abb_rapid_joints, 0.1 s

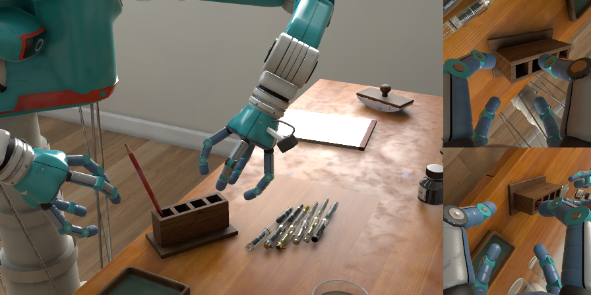R joints 65 18 -64 86 87 -53 12, 409 128 99, -13 72 -68, 61 60 52, 65, tips 0 -39 123, 39 0 123, 0 39 123, -39 0 123. L joints 22 83 -32 114 -74 59 -10, 379 338 85, 9 -52 -85, 80 -47 37, 65, tips 0 39 123, 40 0 123, 0 -39 123, -40 0 123. Torso joints 392. Camera 1190 103 555, -87 24 -44, 28 96 -2
T_ROB_R: MoveAbsJ [65.3,18.4,-63.7,85.8,87.4,-52.7,11.8], vmax, fine, tool0;
T_ROB_R: g_MoveTo 64.6;
T_ROB_R: Set_thumb [0.0,-39.0,123.1];
T_ROB_R: Set_index [39.1,0.0,123.0];
T_ROB_R: Set_middle [0.0,39.0,123.4];
T_ROB_R: Set_ring [-39.0,0.0,123.4];
T_ROB_L: MoveAbsJ [21.8,83.3,-32.1,114.0,-74.3,59.3,-10.3], vmax, fine, tool0;
T_ROB_L: g_MoveTo 65.1;
T_ROB_L: Set_thumb [0.0,39.0,122.8];
T_ROB_L: Set_index [39.5,0.0,123.2];
T_ROB_L: Set_middle [0.0,-39.5,123.0];
T_ROB_L: Set_ring [-39.7,0.0,123.1];
Set_torso [391.9];

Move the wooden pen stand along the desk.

T_ROB_R: MoveAbsJ [66.1,16.3,-63.2,82.9,88.4,-53.0,10.3], vmax, fine, tool0;
T_ROB_R: g_MoveTo 69.4;
T_ROB_R: Set_thumb [0.0,-43.0,123.1];
T_ROB_R: Set_index [43.1,0.0,123.0];
T_ROB_R: Set_middle [0.0,43.0,123.4];
T_ROB_R: Set_ring [-43.0,0.0,123.4];
T_ROB_L: MoveAbsJ [23.3,83.6,-31.7,112.9,-73.5,61.5,-12.0], vmax, fine, tool0;
T_ROB_L: g_MoveTo 58.8;
T_ROB_L: Set_thumb [0.0,34.0,122.8];
T_ROB_L: Set_index [33.5,0.0,123.2];
T_ROB_L: Set_middle [0.0,-33.5,123.0];
T_ROB_L: Set_ring [-33.7,0.0,123.1];
